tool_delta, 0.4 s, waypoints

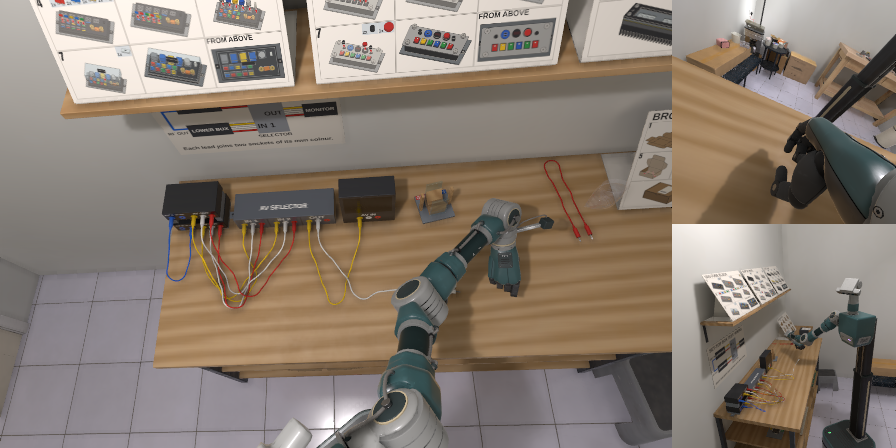R 355 1226 374, 23 97 -4, -8 -2 -100, 11, tips 17 28 106, 18 65 108, 7 43 74, -10 40 66, -22 39 60. Base. Camera 1276, -9 91 42, 100 10 0

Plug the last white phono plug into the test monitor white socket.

R503500502500500500499t500500501i500500500m500500500r500500500l500500500 B512517500
